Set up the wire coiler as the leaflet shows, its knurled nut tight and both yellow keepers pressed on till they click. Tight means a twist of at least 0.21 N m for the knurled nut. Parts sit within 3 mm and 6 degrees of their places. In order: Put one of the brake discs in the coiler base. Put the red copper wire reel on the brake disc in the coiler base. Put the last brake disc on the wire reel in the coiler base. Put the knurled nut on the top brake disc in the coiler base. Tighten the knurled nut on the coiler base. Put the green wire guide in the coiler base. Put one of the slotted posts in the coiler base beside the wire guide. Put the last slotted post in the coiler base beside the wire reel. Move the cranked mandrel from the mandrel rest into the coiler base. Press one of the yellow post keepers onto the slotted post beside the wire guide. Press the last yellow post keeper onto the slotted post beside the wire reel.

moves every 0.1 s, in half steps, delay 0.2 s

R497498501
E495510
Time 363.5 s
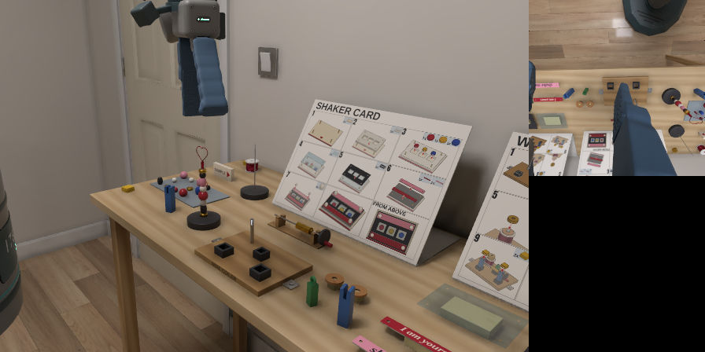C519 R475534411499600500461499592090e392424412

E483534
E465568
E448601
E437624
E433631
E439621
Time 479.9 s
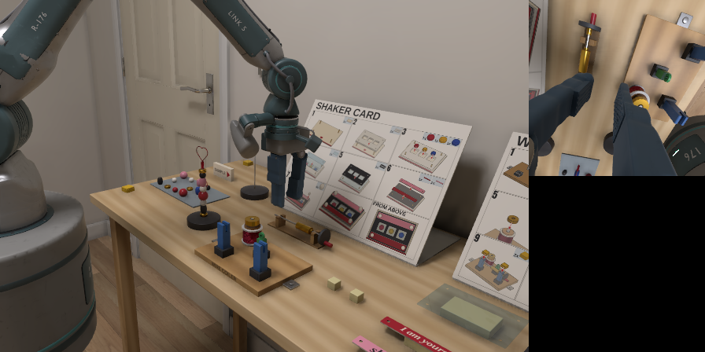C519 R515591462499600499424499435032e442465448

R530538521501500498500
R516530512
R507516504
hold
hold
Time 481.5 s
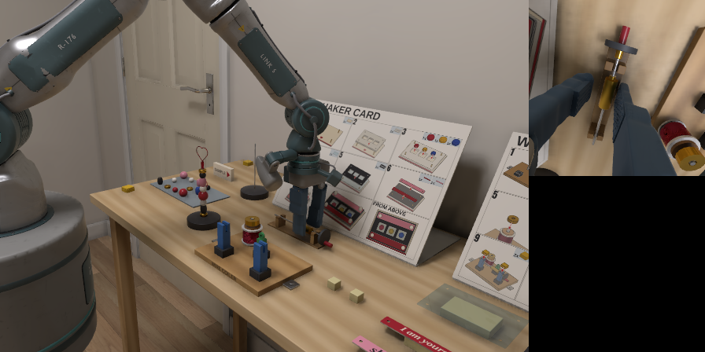C519 R523611466500600500424500435032e456479452

R500498503
hold
hold
R497498500500498500468
hold
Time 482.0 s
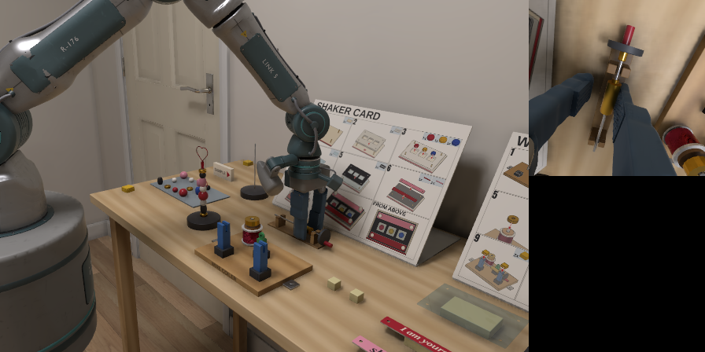C519 R523611466500600500424500435032e457480452

hold
hold
R499496499
hold
R499494499
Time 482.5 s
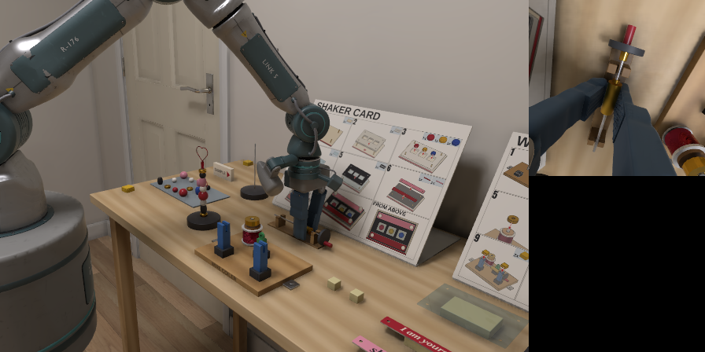C519 R523612466500600500425500434014e457480452

R497480500
R497464500
R497454500
R499456501
R499472501
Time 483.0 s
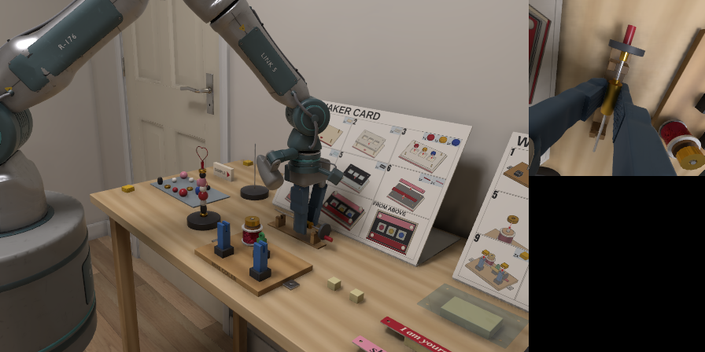C519 R523606466500600500425500434014e454477451

R497488500
hold
hold
hold
R486482485
R473466467
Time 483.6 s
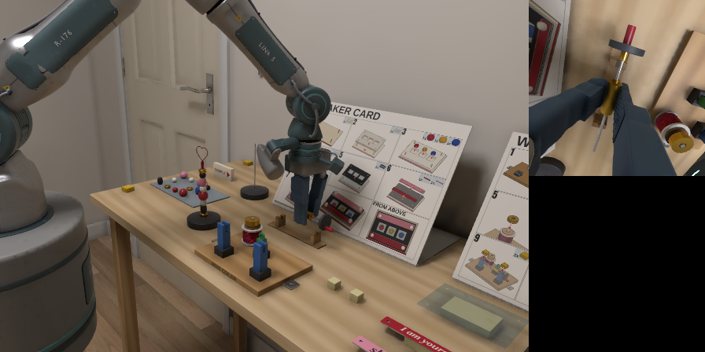C519 R523603466500600500425500434014e453475451

R457450446
R445448432
R437458421
R432472417
R434486418
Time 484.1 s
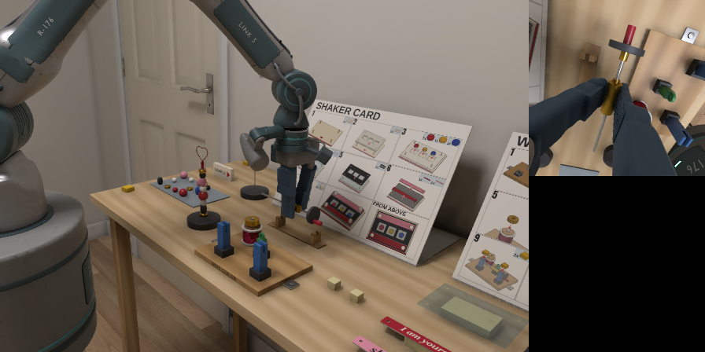C519 R510592450500600501425501434014e442464443

R438494422
R442500430
R448502439
R460502452
R473502467
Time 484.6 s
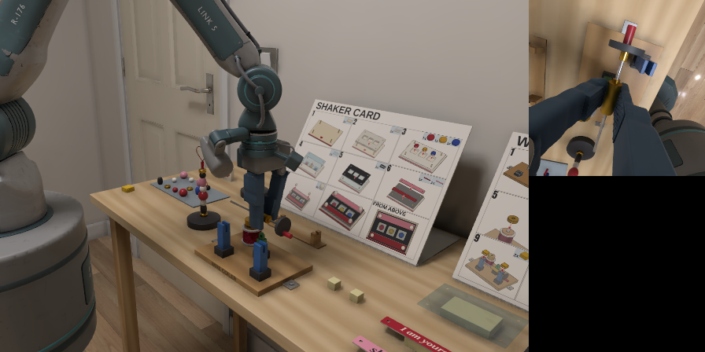C519 R495592432500600501425501434014e432457434

R485500484
hold
hold
hold
R497498500
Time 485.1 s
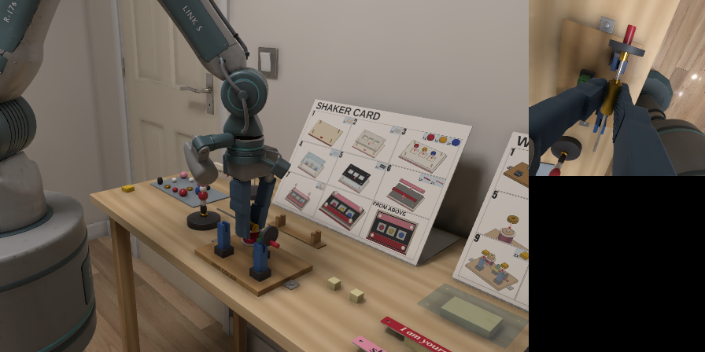C519 R493592429500600500425500434014e431456432

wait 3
R496506502
R496516502
R496520502
R497518500
R499516501
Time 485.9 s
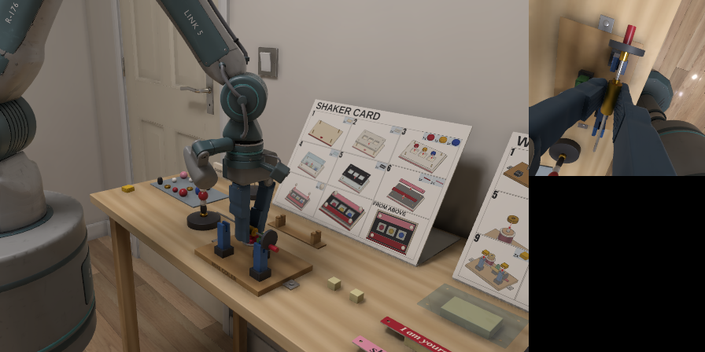C519 R493595429499600500425500434014e433457432

R499516501
R499516501
R497514500
R497510500
R497508500
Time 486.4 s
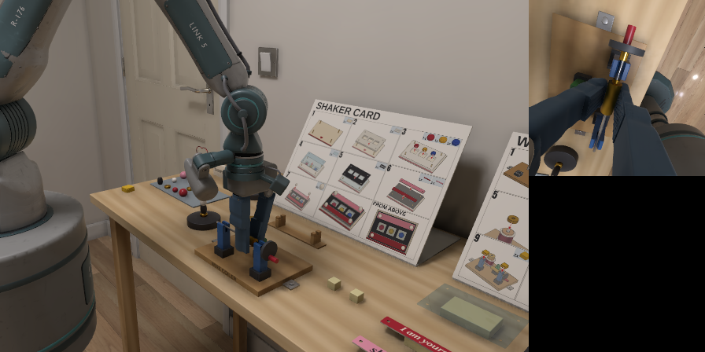C519 R493600429500600500425500434014e436459432

hold
hold
hold
R499498501500502500512
hold
hold
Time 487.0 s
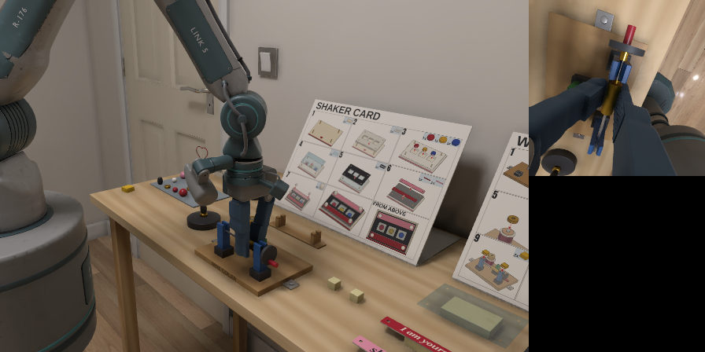C519 R493602429500600500425500434014e437460432

hold
R497494500
R496484499
R493470499501500498509
R495444503
